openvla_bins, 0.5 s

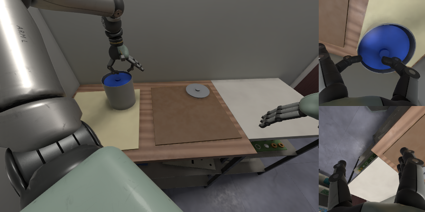R 416 82 382, 0 71 71, -76 -46 45, 126, tips 0 -75 145, 23 74 147, 0 74 147, -23 74 147. L -196 -182 666, 0 70 71, -93 26 -26, 42, tips 0 31 129, 23 -102 129, 0 -29 130, -23 -103 129. Base. Head 40 45. Camera 561, 1 -70 -71

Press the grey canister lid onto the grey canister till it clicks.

130 128 129 128 128 128 255 128 128 128 128 128 128 128 128 128 128 128 128 130 128 128 128 128 128 86 128 128 128 128 128 128 128 128 128 128 128 128 198 56 105 128 128
